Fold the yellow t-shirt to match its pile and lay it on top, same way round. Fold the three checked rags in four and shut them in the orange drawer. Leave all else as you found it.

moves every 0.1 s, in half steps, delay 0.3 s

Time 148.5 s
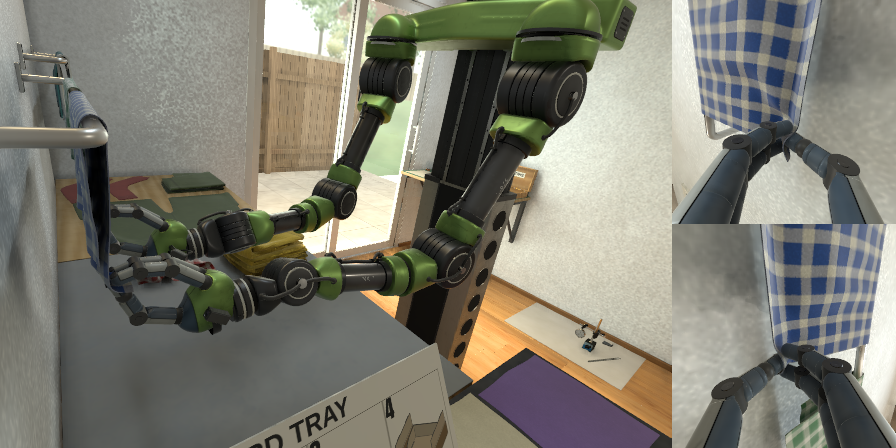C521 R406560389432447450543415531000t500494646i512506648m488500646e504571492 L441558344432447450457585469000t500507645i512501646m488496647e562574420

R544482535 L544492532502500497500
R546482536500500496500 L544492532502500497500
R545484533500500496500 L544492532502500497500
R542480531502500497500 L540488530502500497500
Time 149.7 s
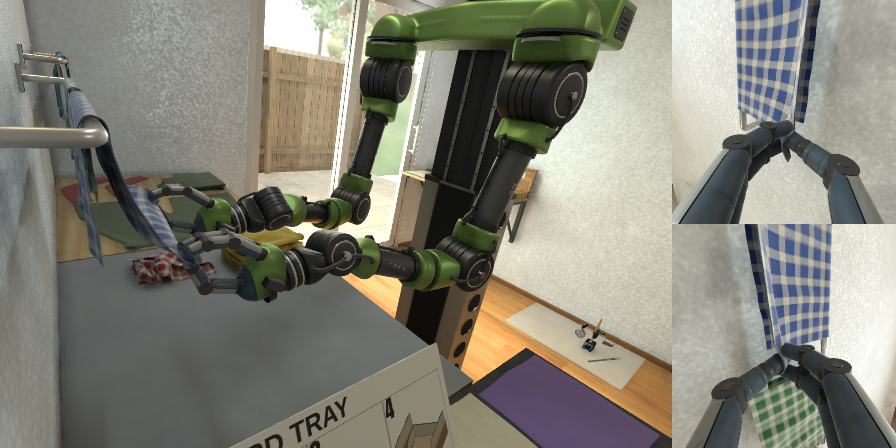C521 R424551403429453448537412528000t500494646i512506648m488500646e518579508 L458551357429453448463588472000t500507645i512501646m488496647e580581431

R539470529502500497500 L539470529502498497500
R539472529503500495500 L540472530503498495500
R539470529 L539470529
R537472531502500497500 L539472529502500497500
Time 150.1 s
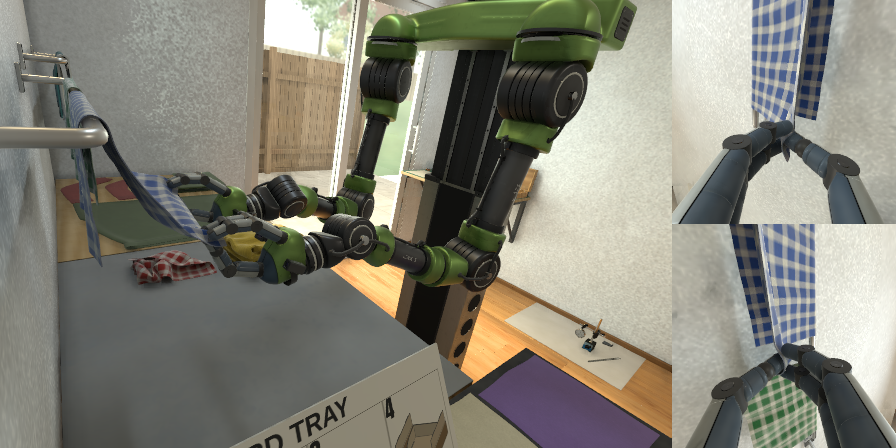C521 R430547407428456447535410527000t500494646i512506648m488500646e522581512 L464547362428456447465590474000t500507645i512501646m488496647e585582434

R537472531502500497500 L539470529504500498500
R537472531503500495500 L539472529505500496500
R539472529 L539470529
R539470529502500497500 L539472529502500497500
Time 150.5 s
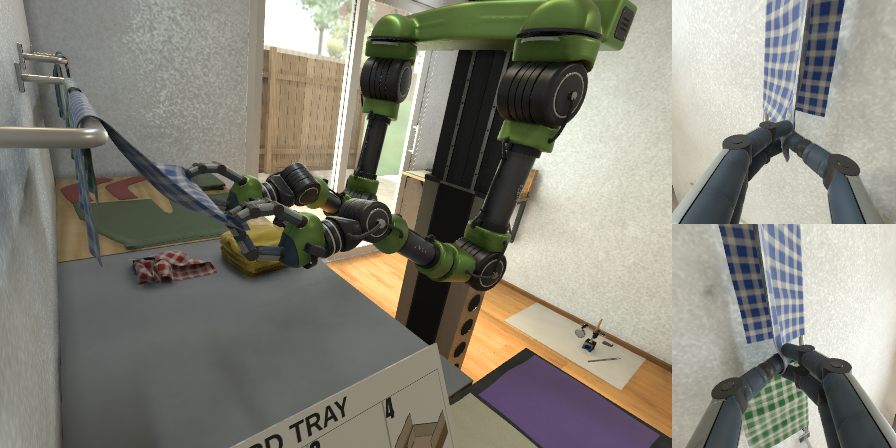C521 R437542412427459446533409525000t500494646i512506648m488500646e524582516 L470542366427459446467591475000t500507645i512501646m488496647e589582436

R537472528502500497500 L537474528502500497500
R527480521 L528480520
hold
Lt500470480
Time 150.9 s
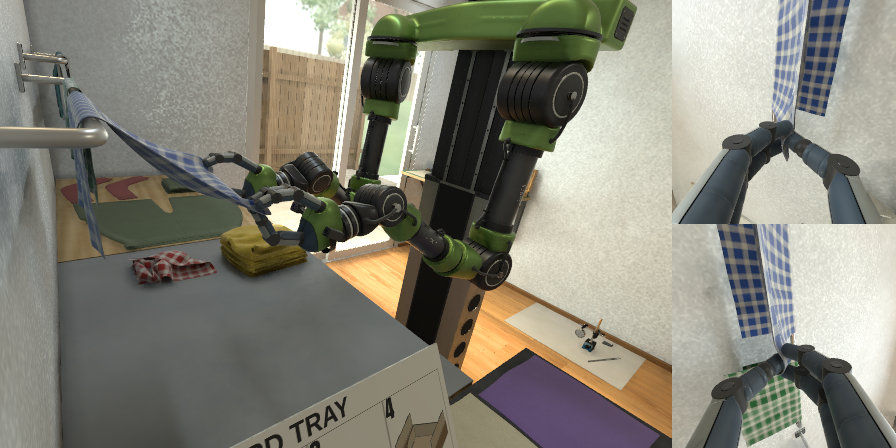C521 R443538417426461445531408524000t500494646i512506648m488500646e527582520 L476538371426462445469592477000t500507645i512501646m488496647e594583438

hold
hold
hold
hold
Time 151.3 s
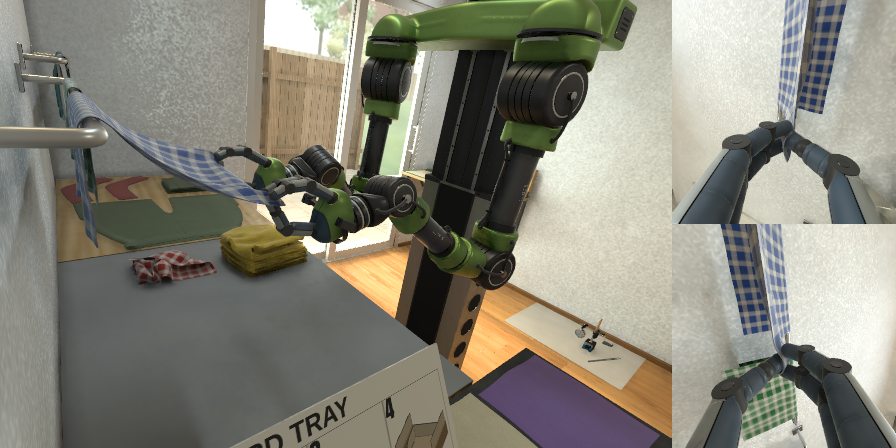C521 R445536418426462445530407523000t500494646i512506648m488500646e527582520 L479536373426463445470593478000t500507645i512500646m488496647e595583439

hold
hold
hold
hold
hold
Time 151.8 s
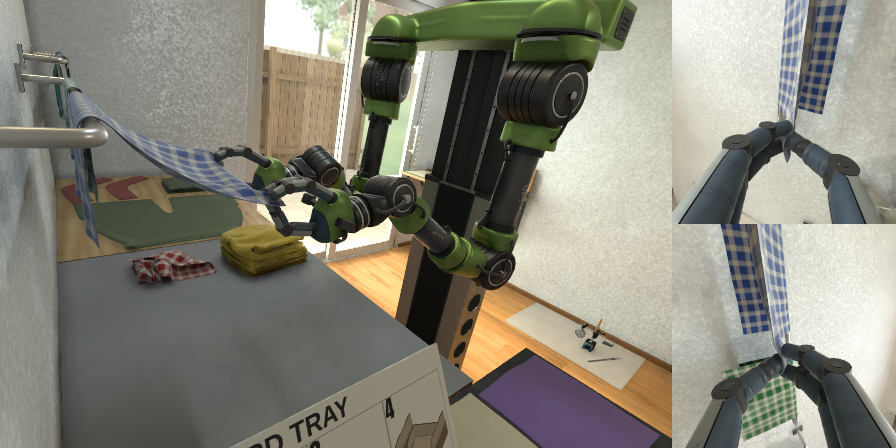C521 R445536418426462445530407523000t500494646i512506648m488500646e527582520 L479536373426462445470593478000t500507645i512500646m488496647e595583439

B495501497
B484502490
B471504482
B459505475
B449507469
R508494505 B441509464
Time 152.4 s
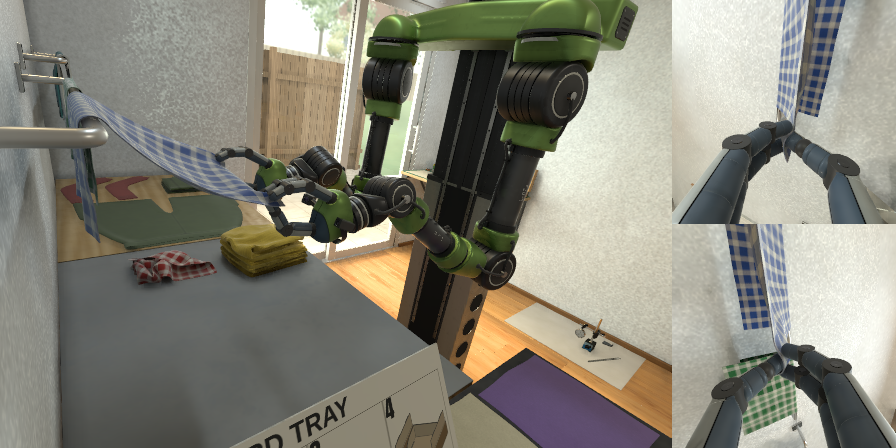C521 R447537424424463447530407522000t500494646i512506648m488500646e534582525 L480537377424463447470593479000t500507645i512500646m488496647e599583441

B437510461
B436510460
B438510461
B443509464
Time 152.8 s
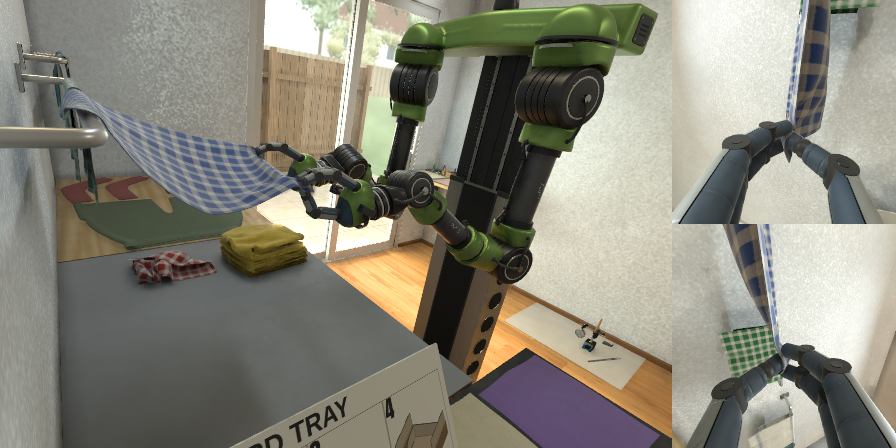C521 R464536450419462455533407519000t500494646i512506648m488500646e558582540 L491536401419462455467593481000t500506644i512500646m488496647e615583451

B451507469
B461505476
B472504483
B485502491
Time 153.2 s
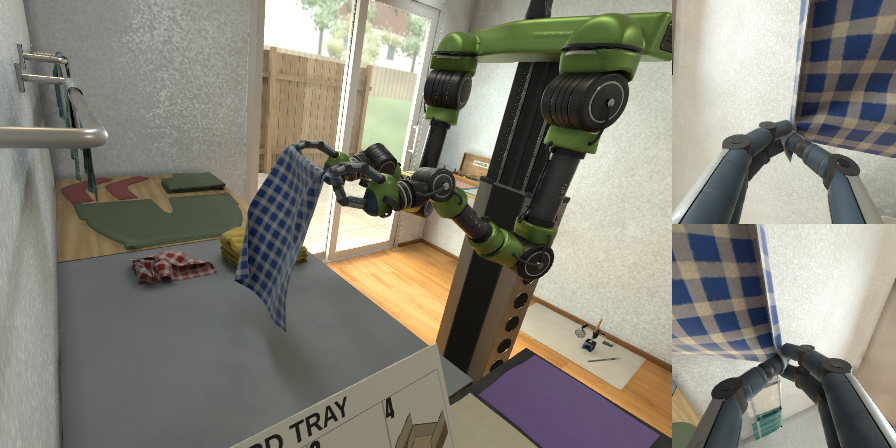C521 R482536473415462464535407516000t500494646i512506648m488500646e585582553 L504536421415462463465593485000t500506644i512500646m488496647e631583458

hold
hold
hold
hold
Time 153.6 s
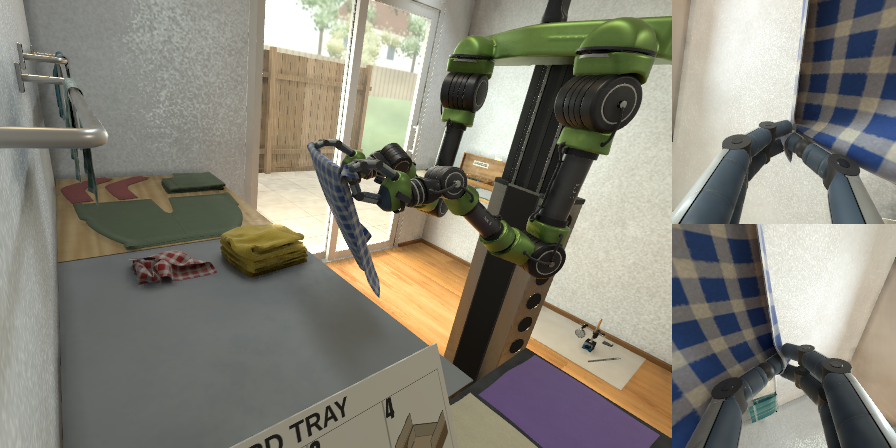C521 R489536480414462466535407514000t500494646i512506648m488500646e593582557 L509536427414462466465593486000t500506644i512500646m488496647e637583460

hold
hold
hold
hold
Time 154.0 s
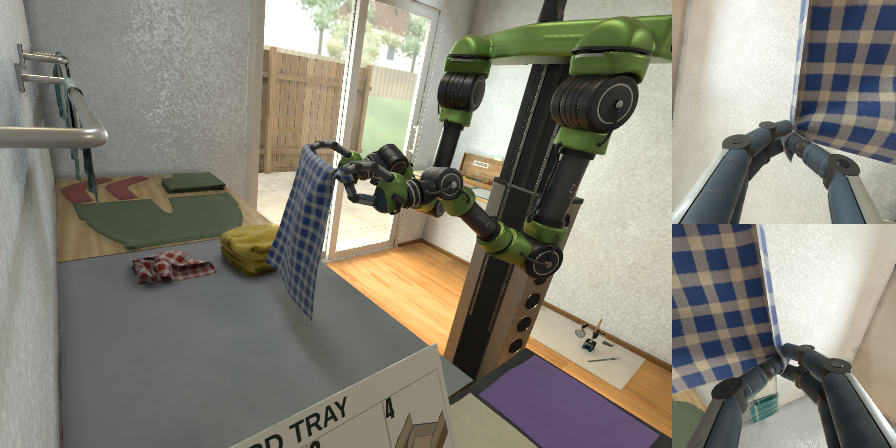C521 R487536480414462466535407514000t500494646i512506648m488500646e593582557 L507536427414462466465593486000t500506644i512500646m488496647e637583460

hold
hold
hold
hold
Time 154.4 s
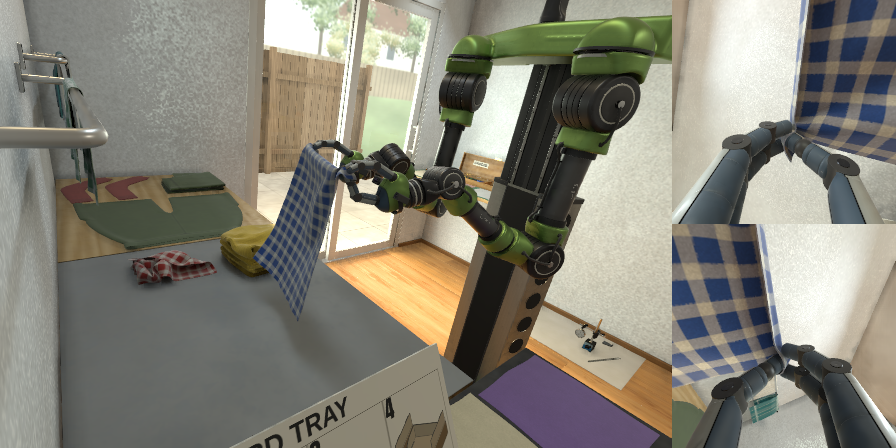C521 R487536480414462466535407514000t500494646i512506648m488500646e593582557 L508536427414462466465593486000t500506644i512500646m488496647e637583460

hold
hold
hold
hold
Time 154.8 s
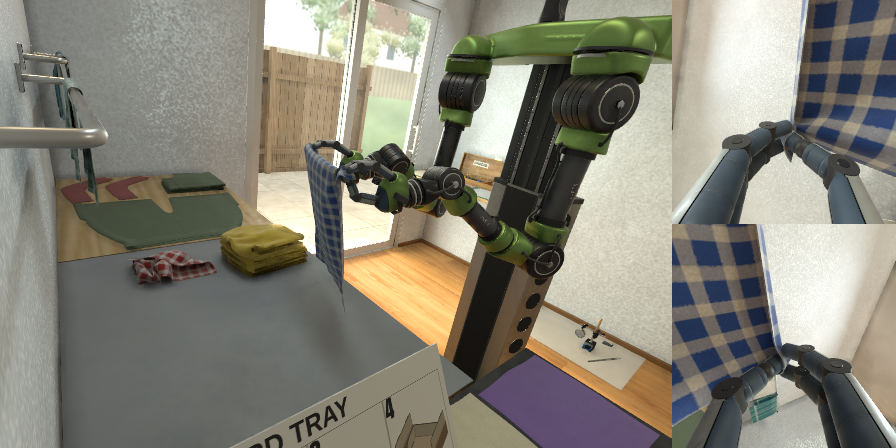C521 R487536480414462466535407514000t500494646i512506648m488500646e593582557 L508536427414462466465593486000t500506644i512500646m488496647e637583460

hold
hold
hold
hold
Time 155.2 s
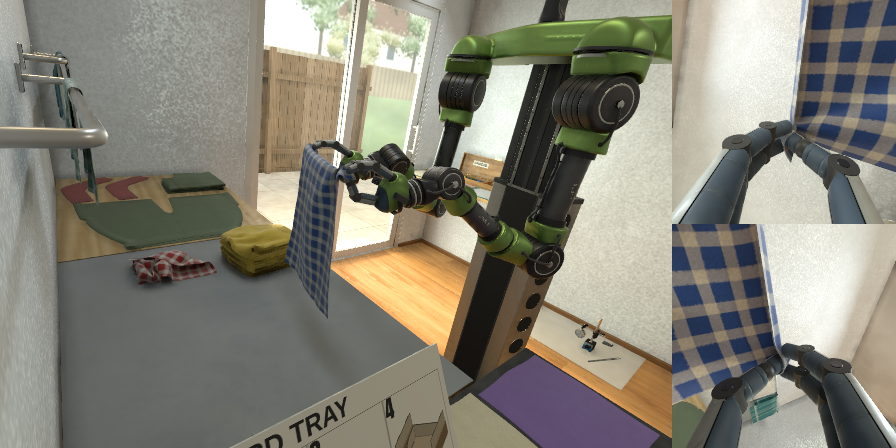C521 R487536480414462466535407514000t500494646i512506648m488500646e593582557 L508536427414462466465593486000t500506644i512500646m488496647e637583460

hold
hold
hold
hold
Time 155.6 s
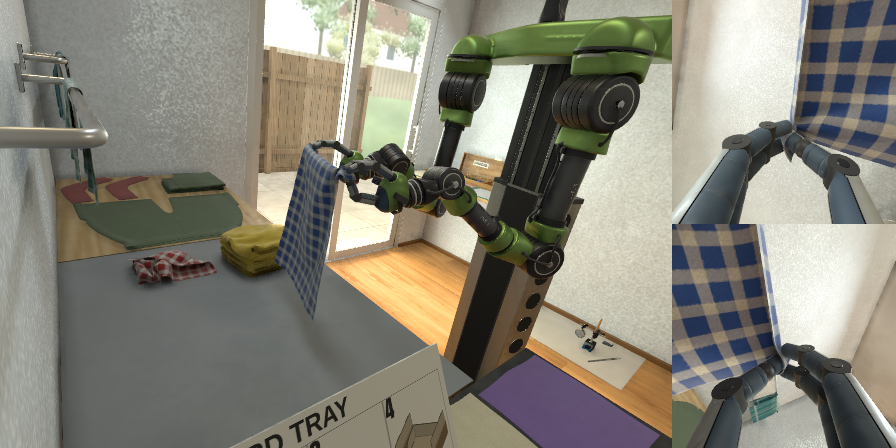C521 R487536480414462466535407514000t500494646i512506648m488500646e593582557 L508536427414462466465593486000t500506644i512500646m488496647e637583460

hold
hold
hold
hold
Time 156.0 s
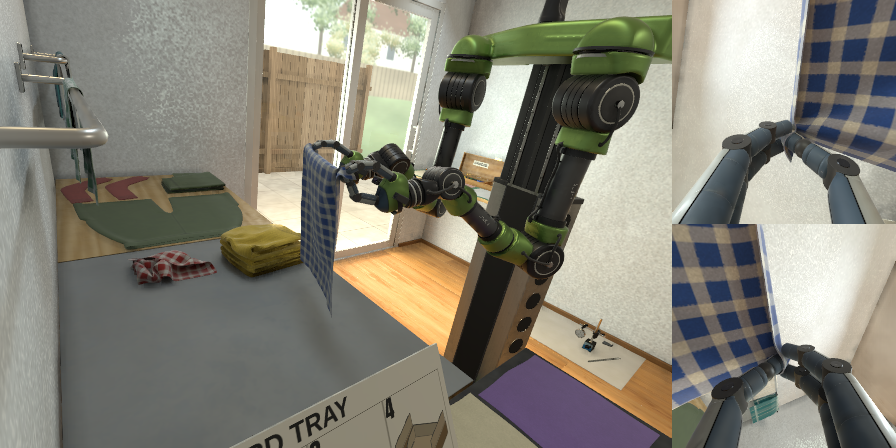C521 R487536480414462466535407514000t500494646i512506648m488500646e593582557 L508536427414462466465593486000t500506644i512500646m488496647e637583460

hold
hold
hold
hold
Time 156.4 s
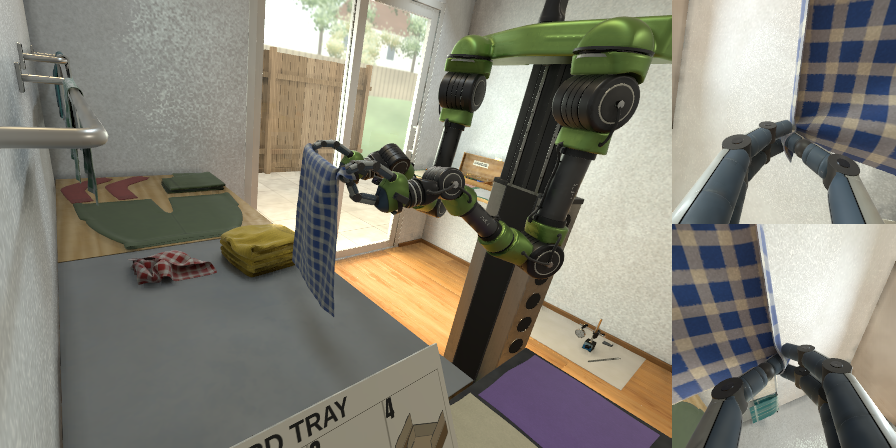C521 R487536480414462466535407514000t500494646i512506648m488500646e593582557 L508536427414462466465593486000t500506644i512500646m488496647e637583460

hold
hold
hold
hold
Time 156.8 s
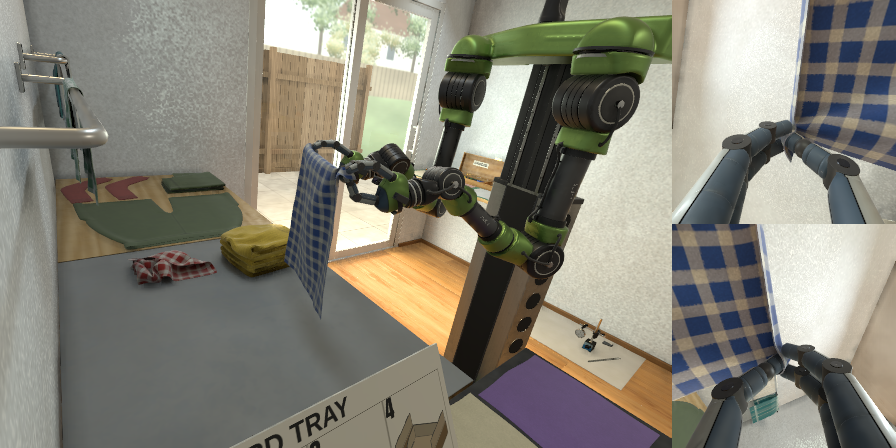C521 R487536480414462466535407514000t500494646i512506648m488500646e593582557 L508536427414462466465593486000t500506644i512500646m488496647e637583460

hold
hold
hold
hold
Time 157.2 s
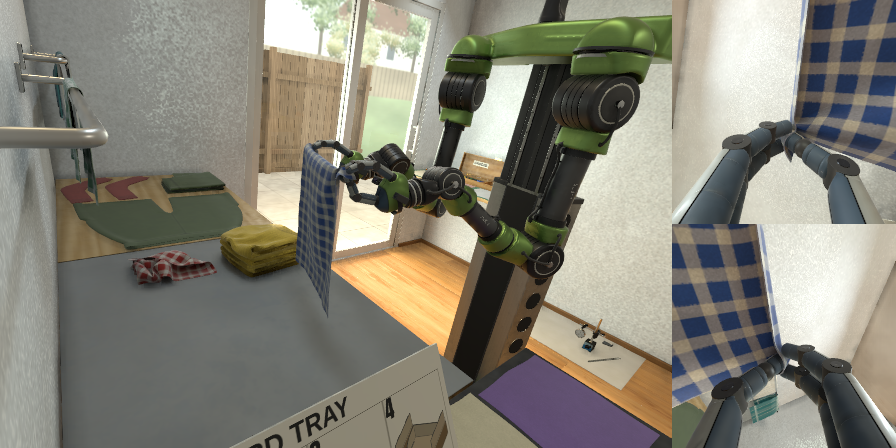C521 R487536480414462466535407514000t500494646i512506648m488500646e593582557 L508536427414462466465593486000t500506644i512500646m488496647e637583460

hold
hold
hold
hold
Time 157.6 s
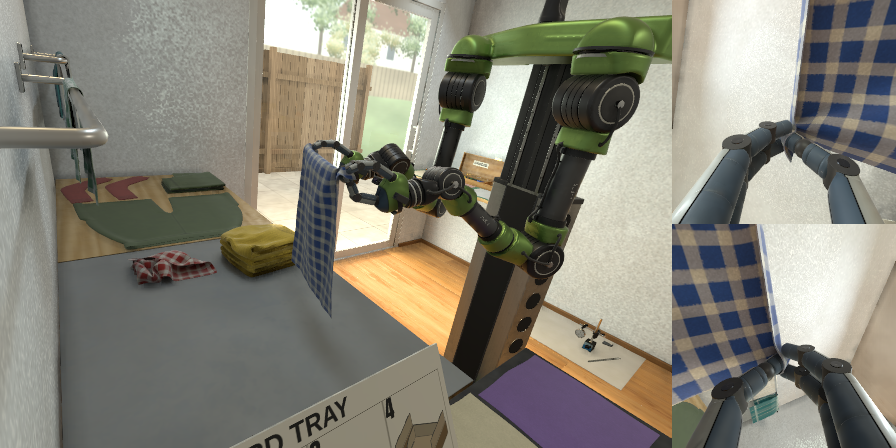C521 R487536480414462466535407514000t500494646i512506648m488500646e593582557 L508536427414462466465593486000t500506644i512500646m488496647e637583460

hold
hold
hold
hold
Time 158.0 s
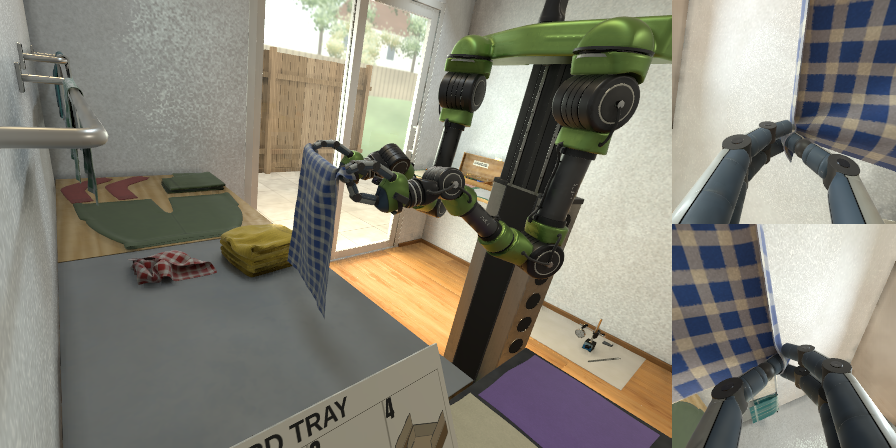C521 R487536480414462466535407514000t500494646i512506648m488500646e593582557 L508536427414462466465593486000t500506644i512500646m488496647e637583460

hold
hold
hold
hold
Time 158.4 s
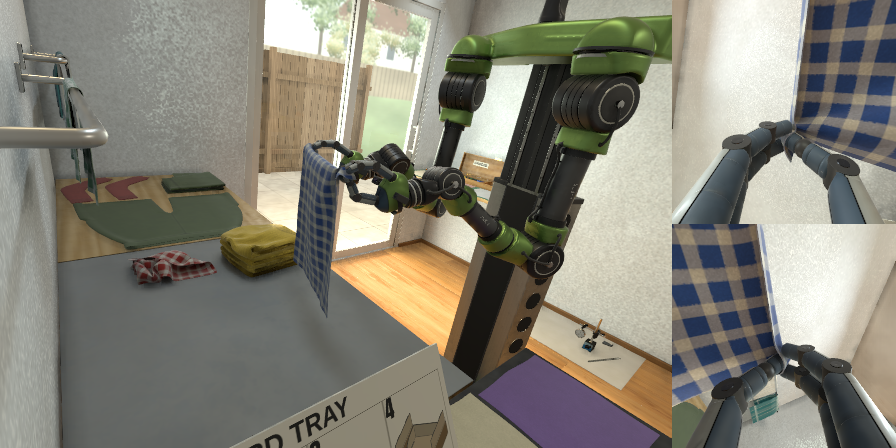C521 R487536480414462466535407514000t500494646i512506648m488500646e593582557 L508536427414462466465593486000t500506644i512500646m488496647e637583460

hold
hold
hold
hold
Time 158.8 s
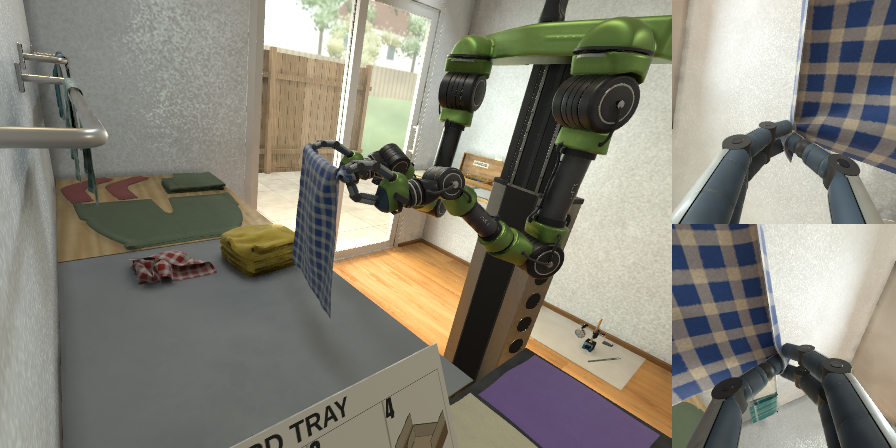C521 R487536480414462466535407514000t500494646i512506648m488500646e593582557 L508536427414462466465593486000t500506644i512500646m488496647e637583460

hold
hold
hold
hold
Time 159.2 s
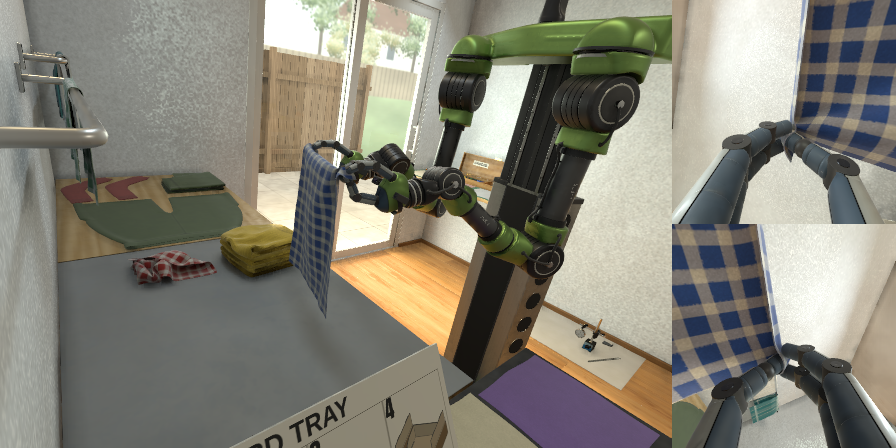C521 R487536480414462466535407514000t500494646i512506648m488500646e593582557 L508536427414462466465593486000t500506644i512500646m488496647e637583460

hold
R514500497500504500500 L508500495501504498500
R527502491501506498500 L515502488499506497500
R537502486500508496500 L519502481500508496500
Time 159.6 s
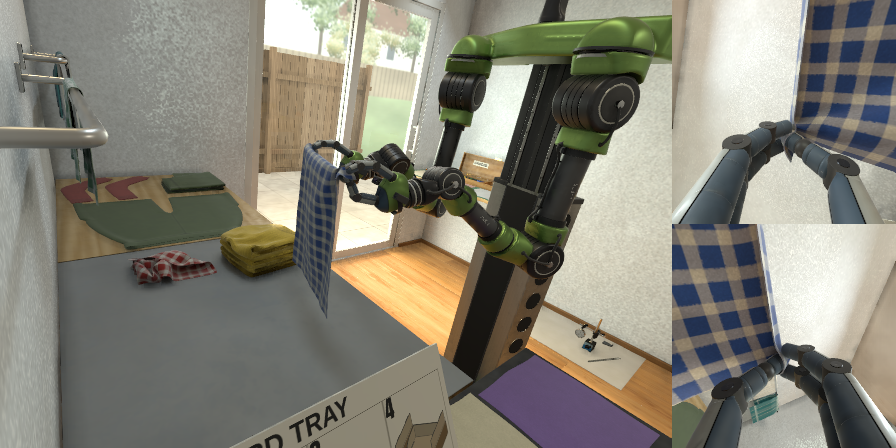C521 R487536480414462466535407514000t500494646i512506648m488500646e593582557 L508536427414462466465593486000t500506644i512500646m488496647e637583460

R540502485500510496500 L522502481499510497500
R538502484500510496500 L522504481500510496500
R538504484500510496500 L521504482500510496500
R538504484500510496500 L519504481500510496500
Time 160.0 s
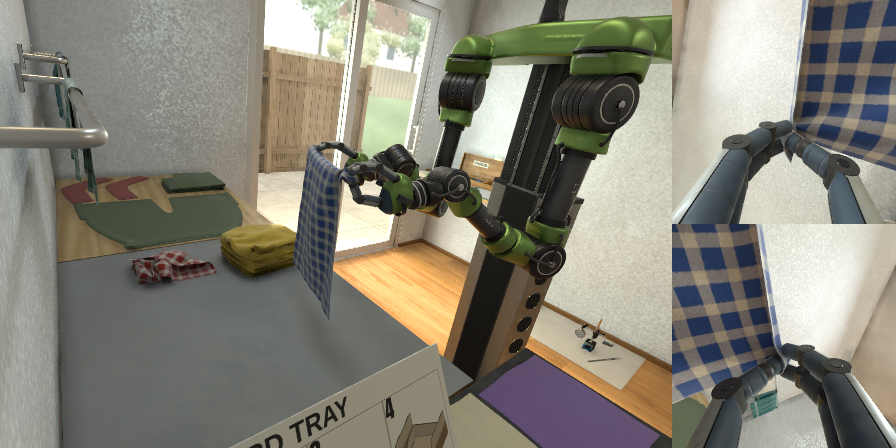C521 R492537478412464470534407513000t500494646i512506648m488500646e594582556 L510537424412464470466593488000t500506644i512500646m488496647e638583460

R538504484499510497500 L519502481501510498500
R538502484501510498500 L519502481501510498500
R538502484501510498500 L521502482500510496500
R540502485500510496500 L521504482500510496500
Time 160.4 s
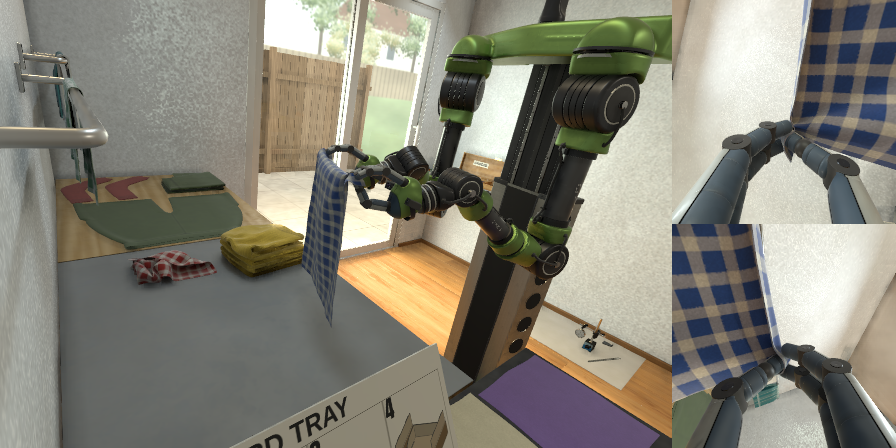C521 R498538475409466475532406510000t500494646i512506648m488500646e594582555 L513538421409466475468594490000t500506644i512500646m488496647e640583461

R540502485500510496500 L521504482500510496500
R540502485500510496500 L522504481500510496500
R538504484500510496500 L521502482499510497500
R538504484500510496500 L519502481499510497500
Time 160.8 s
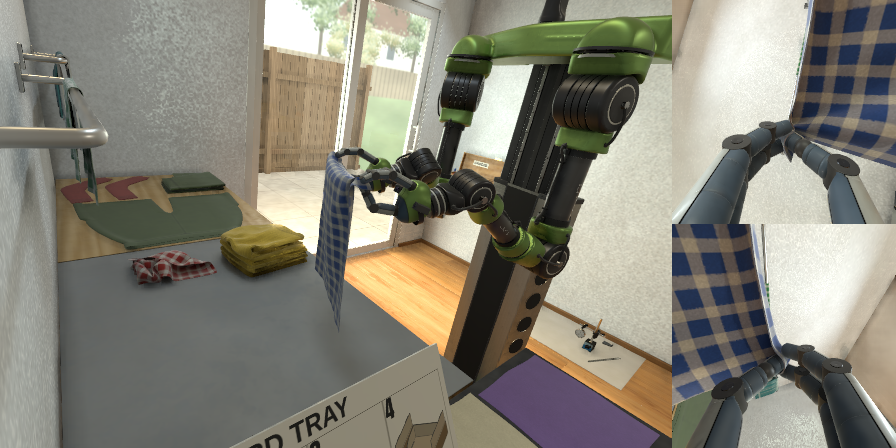C521 R504538472407468480531405508000t500494646i512506648m488500646e594582553 L516539418407469480470595493000t500506644i512500646m488496647e641583461

R537504486500510496500 L519502481499510497500
R537502486500510496500 L519502481500510496500
R539502487499510497500 L521502482502510497500
R540502485501510498500 L521502482502510497500
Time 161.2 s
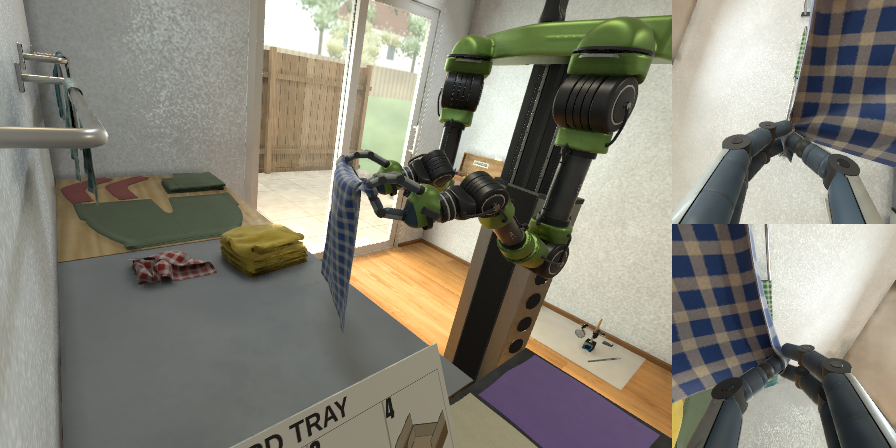C521 R511539469405471485529404506000t500494646i512506648m488500646e594581549 L519539415406470486471596494000t500506644i512500646m488496647e641583462

R538504484502510497500 L521504482500510496500
R538504484500510496500 L519502481500510496500
R537504486500512496500 L518502483500510496500
R537502486500512496500 L518502483500510496500
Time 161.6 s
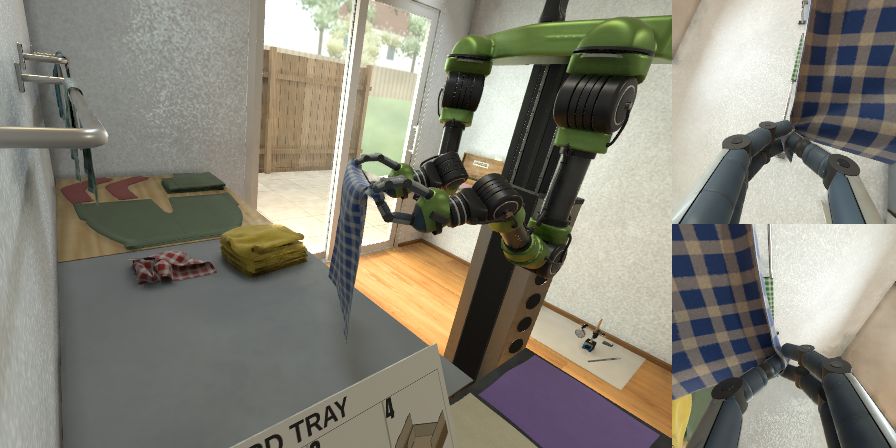C521 R517540467404473490527404504000t500494646i512506648m488500646e595581545 L522540411404473491473596497000t500506644i512500646m488496647e640583461

R539502487500510496500 L521504482500510496500
R540502485500510496500 L521504482499510497500
R539504487500510496500 L521502482499510497500
R537504486500510496500 L518502483500510496500
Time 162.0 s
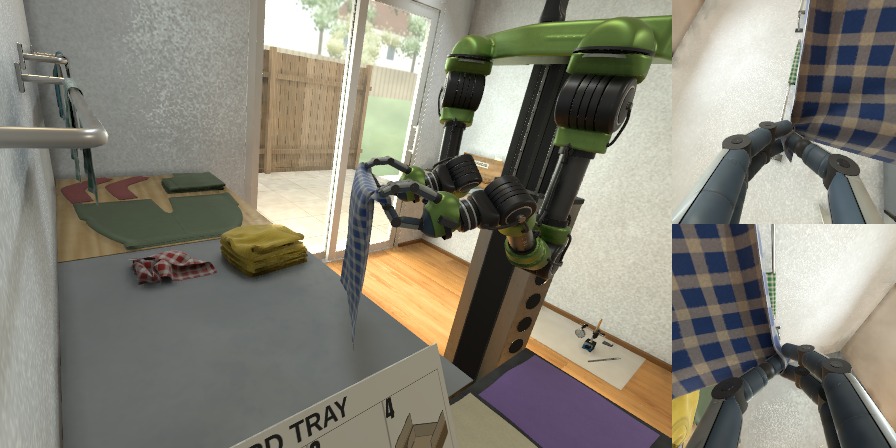C521 R523541464403475496525403502000t500494646i512506648m488500646e595580540 L525541408403475496476597499000t500506644i512500646m488497647e638583460

R537504486499510497500 L518502483500510496500
R537504486499510497500 L518502483500510496500
R536502487499510497500 L518502483499508497500
R526502493 L514500490501506498500
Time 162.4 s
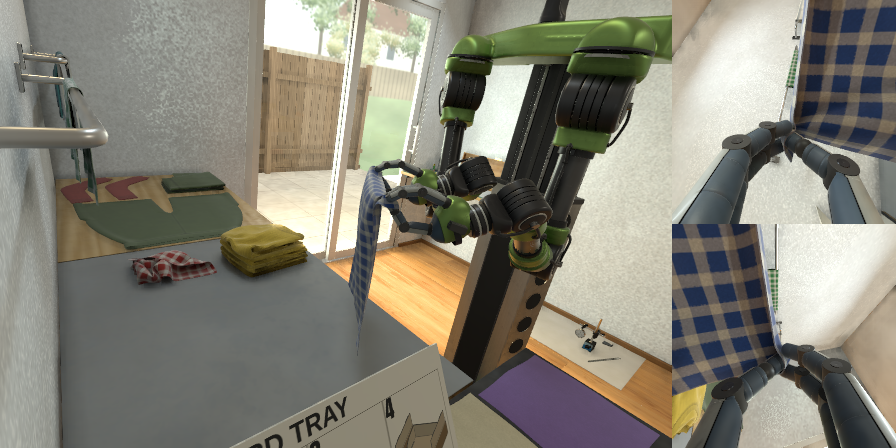C521 R529542461403478502522403500000t500494646i512506648m488500646e597578536 L528542405403478502478597500000t500506644i512500646m488497647e636583457

R515500498501504498500t500533478 L508500495
hold
R502498504
hold
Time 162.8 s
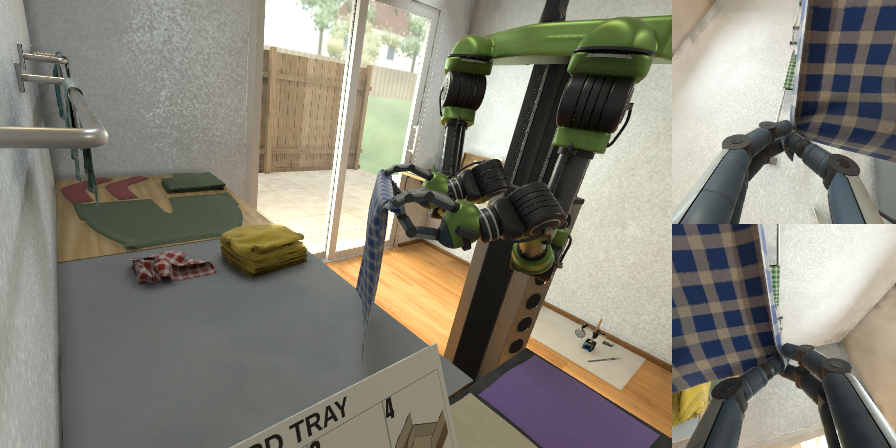C521 R534543459402479506521402499000t500494646i512506648m488500646e598577532 L530542402402479506479598502000t500506644i512500646m488496647e635582456

hold
hold
hold
hold
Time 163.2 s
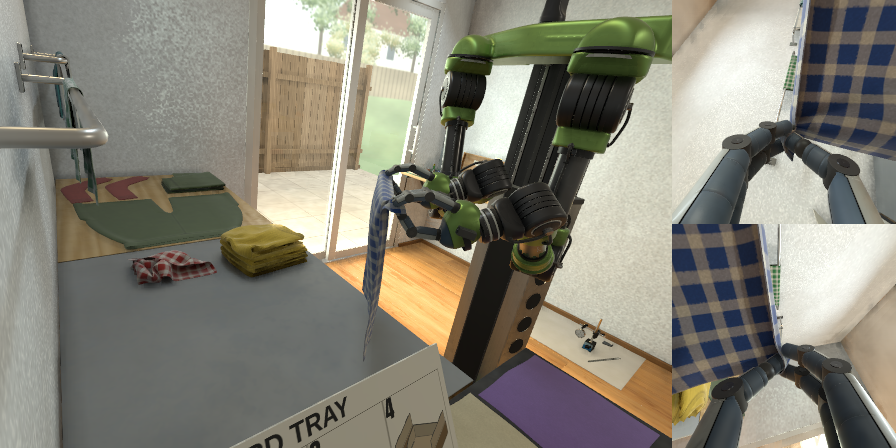C521 R534542459402479506521402499000t500494646i512506648m488500646e598577532 L530542402402479506479598502000t500506644i512500646m488496647e635582455

hold
hold
hold
hold
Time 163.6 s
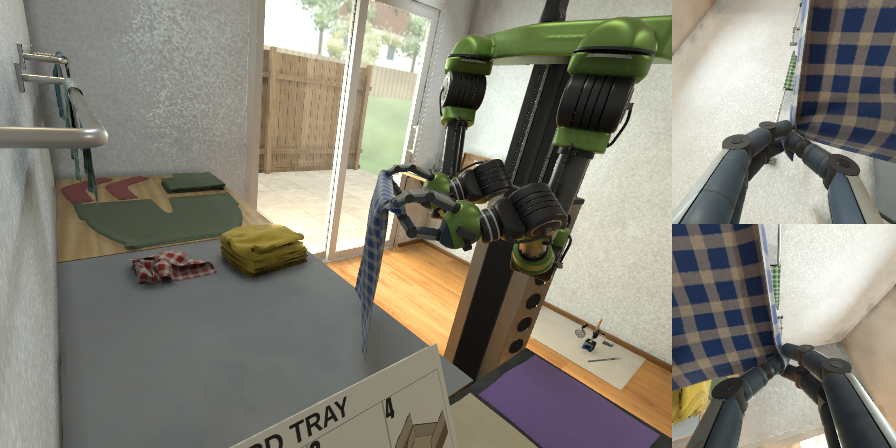C521 R534542459402479506521402499000t500494646i512506648m488500646e598577532 L530542402402479506479598502000t500506644i512500646m488496647e635582455

hold
hold
hold
hold
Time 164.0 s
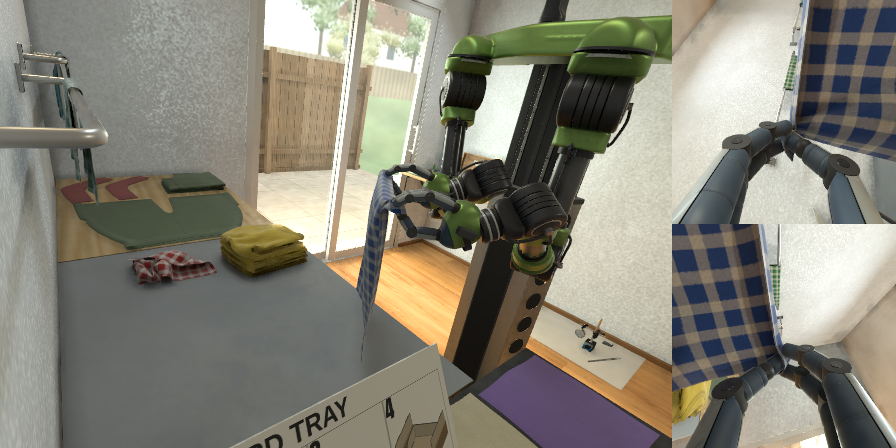C521 R534542459402479506521402499000t500494646i512506648m488500646e598577532 L530542402402479506479598502000t500506644i512500646m488496647e635582455

hold
hold
hold
hold
